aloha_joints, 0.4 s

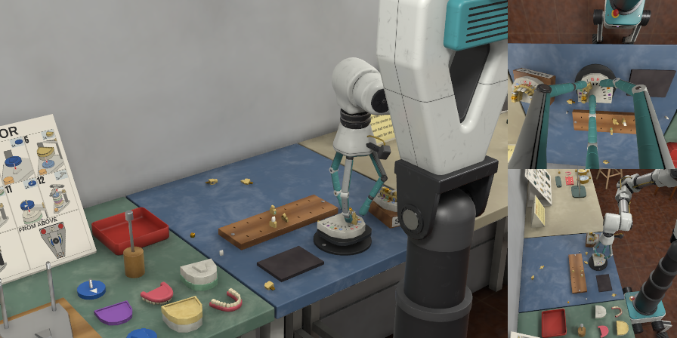R joints 32 46 -70 134 42 -100 15, 362 -151 80, 5 -6 -100, 47 88 -3, 29, tips 0 -20 200, 20 12 201, -17 10 200. Torso joints 514. Base. Camera -753 878 869, 74 -52 -42, -58 -82 -1
[0.562, 0.797, -1.223, 2.332, 0.729, -1.754, 0.264, 0.17, 0.000, -0.020, 0.200, 0.020, 0.012, 0.201, -0.017, 0.010, 0.200, 0.514, 0.000, 0.000, 0.000]

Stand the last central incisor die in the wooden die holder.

[0.513, 0.631, -1.206, 2.328, 0.661, -1.854, 0.616, 0.16, 0.000, -0.020, 0.200, 0.017, 0.010, 0.199, -0.017, 0.010, 0.200, 0.514, 0.000, 0.000, 0.000]
